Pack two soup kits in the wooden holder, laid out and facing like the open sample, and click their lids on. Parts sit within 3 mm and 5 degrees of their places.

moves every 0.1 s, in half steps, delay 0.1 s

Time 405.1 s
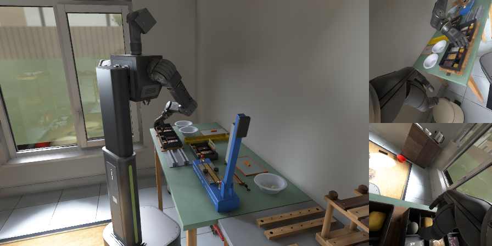C519 R451650659500600500404500527030t512510604i513568605m505537562r491534555l482533550e500589590 L418616725500600500403500526005t512474604i513448606m505464563r491466555l482467550e351539684

R496512499e509492503
R496510499e513488506
R497508497e515486507
R496506494
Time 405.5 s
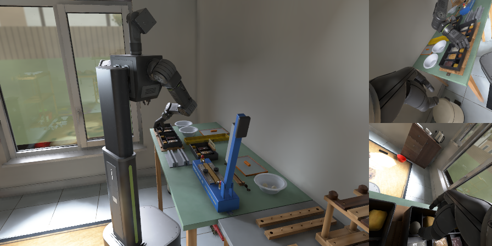C519 R450652659500600500404500527030t512510604i513568605m505537562r491534555l482533550e500588591 L418616725500600500403500526005t512474604i513448606m505464563r491466555l482467550e351539684

R494504494
R492502493
R489502494
R489502494
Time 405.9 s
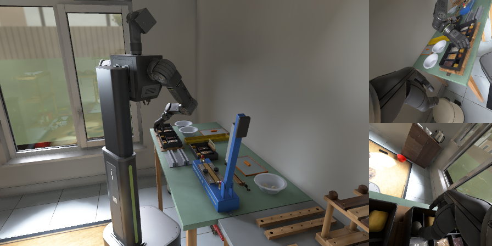C519 R450653659500600500404500527030t512510604i513568605m505537562r491534555l482533550e500587591 L418616725500600500403500526005t512474604i513448606m505464563r491466555l482467550e351539684

R491502495
R492502493
R492502493
hold
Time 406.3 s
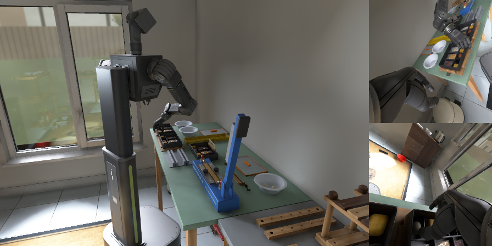C519 R449653658500600500404500527030t512510604i513568605m505537562r491534555l482533550e500588591 L418616725500600500403500526005t512474604i513448606m505464563r491466555l482467550e351539684

R495500496
R498498499
R500494500
R500484500
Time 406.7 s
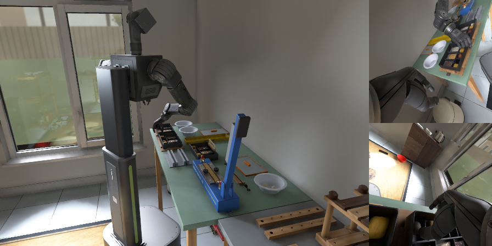C519 R449653657500600500404500527030t512510604i513568605m505537562r491534555l482533550e500588590 L418616725500600500403500526005t512474604i513448606m505464563r491466555l482467550e351539684

R499472502
R509458509
R522450518
R535452527
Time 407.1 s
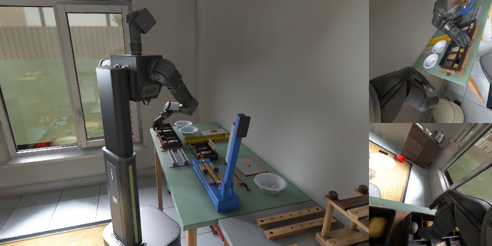C519 R449649658500600500404500527030t512510604i513568605m505537562r491534555l482533550e502587590 L418616725500600500403500526005t512474604i513448606m505464563r491466555l482467550e351539684

R544460532
R540472530
R532480525
R516490514
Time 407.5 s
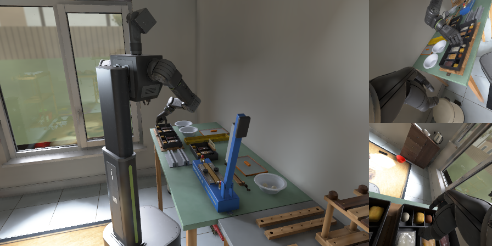C519 R456642663500600500404500527030t512510604i513568605m505537562r491534555l482533550e505583593 L418616725500600500403500526005t512474604i513448606m505464563r491466555l482467550e351539684

hold
hold
hold
hold
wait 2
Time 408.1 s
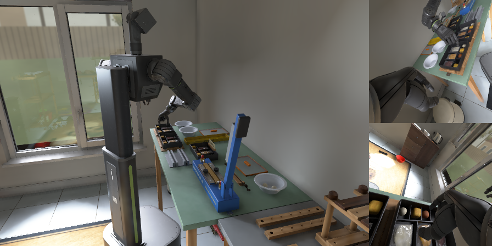C519 R458641664500600500404500527030t512510604i513568605m505537562r491534555l482533550e506582594 L418616725500600500403500526005t512474604i513448606m505464563r491466555l482467550e351539684

R508500488501504498500t500506500i500495500
R523500476501510498500
R544498456500520500500i500495500
R563498439500528500500t500501500i500499500e576502418
R581498422500536500500t500502500i500497500m500500499r500500499l500500499
